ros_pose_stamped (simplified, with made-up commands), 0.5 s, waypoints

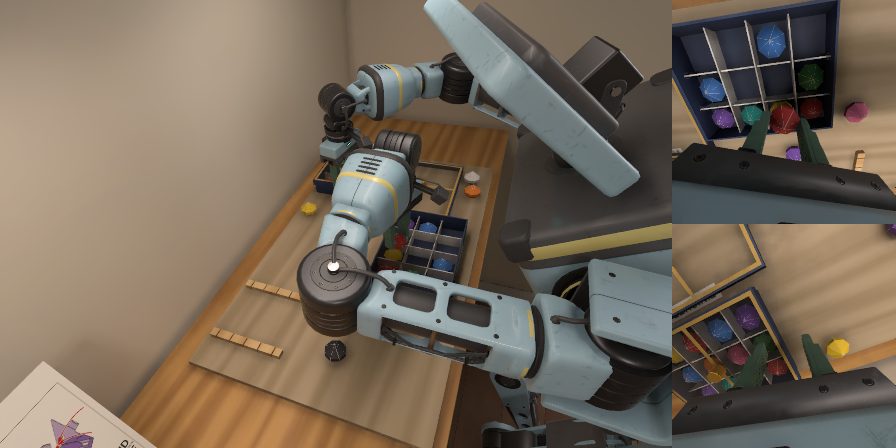R 606 -206 82, 0 0 -100, 19 98 0, 49. L 409 -20 93, 0 0 -100, 34 94 0, 38. Base. Camera 231 609 693, 34 -68 -65, -92 -38 -9
right_pose: {position: {x: 0.6059, y: -0.2057, z: 0.0819}, orientation: {x: 0.096, y: 0.995, z: 0.001, w: 0.001}}
right_gripper: {position: 0.0491}
left_pose: {position: {x: 0.4089, y: -0.0196, z: 0.0933}, orientation: {x: -0.171, y: -0.985, z: 0.001, w: 0.001}}
left_gripper: {position: 0.0378}
base: {forward: 0.0000, left: 0.0000, turn_left: 0.000}

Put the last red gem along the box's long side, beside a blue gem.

right_pose: {position: {x: 0.6746, y: -0.1372, z: 0.0711}, orientation: {x: 0.139, y: 0.990, z: 0.003, w: 0.000}}
left_pose: {position: {x: 0.3206, y: -0.0750, z: 0.0879}, orientation: {x: -0.007, y: -1.000, z: 0.001, w: 0.004}}
left_gripper: {position: 0.0360}
